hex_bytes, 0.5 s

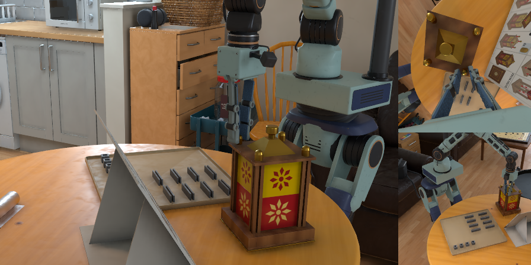R 92 318 1072, 0 100 0, -65 0 -76, 25. Base. Camera 535, 1 29 96, 100 -2 0

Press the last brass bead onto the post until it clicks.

7FF7FD741800800800FFF800800800
